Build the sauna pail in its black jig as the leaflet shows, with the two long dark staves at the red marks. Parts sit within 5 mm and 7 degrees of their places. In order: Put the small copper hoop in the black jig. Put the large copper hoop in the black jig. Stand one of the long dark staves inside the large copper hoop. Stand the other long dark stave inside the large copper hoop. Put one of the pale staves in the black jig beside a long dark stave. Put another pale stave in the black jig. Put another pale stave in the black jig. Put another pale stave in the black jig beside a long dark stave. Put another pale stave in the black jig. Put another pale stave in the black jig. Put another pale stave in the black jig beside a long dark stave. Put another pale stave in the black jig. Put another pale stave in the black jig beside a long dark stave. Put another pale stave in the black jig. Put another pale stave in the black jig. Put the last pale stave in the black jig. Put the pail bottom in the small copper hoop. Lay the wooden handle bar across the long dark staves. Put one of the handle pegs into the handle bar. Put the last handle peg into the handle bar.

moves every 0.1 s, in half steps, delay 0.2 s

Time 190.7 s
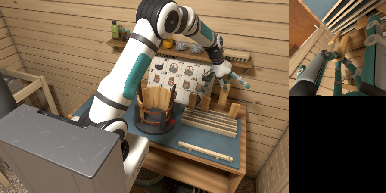C537 R602634455544590500537482591008t500491646i603466637m506512646r493512645l397466637e509537390

R429438456497474499500i494502504r511478484l507502504
R411468444496468501500i495502503l507502504
R402490441496464501500i499500500m488475481
R401498439496462501500i499500500l505502502
R400500437497462502500i498501501m489475481r510478484
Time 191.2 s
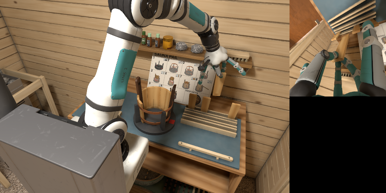C537 R583616444544590509514484598008t500490646i594469643m506512646r493512645l407470643e490521372

R401500439497462502500
R400498445496462501500i497501502
R396500454494462502500
R394502472494460502500
R395504499496458501500
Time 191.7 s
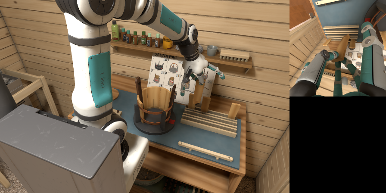C537 R558616431540590519482487597008t500490646i593470644m506512646r493512645l411471645e472516354

R400504520497460502500i501500499m490474481r509478484
R413504535497464502500
R432504539497472502500
R452504533498480501500i498500501
R471502522498488501500
